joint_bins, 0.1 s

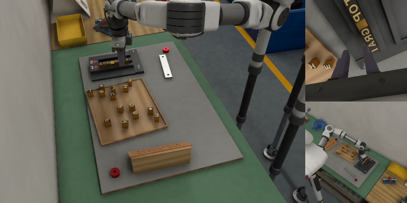R joints -25 106 105 104 77 72 -55, 697 -207 75, 0 -1 -100, -32 -95 1, 28. Torso joints 626. Base. Camera 822 780 772, -17 -71 -68, -96 26 -3

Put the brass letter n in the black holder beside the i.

122 125 127 121 128 131 166 65 128 128 128 128
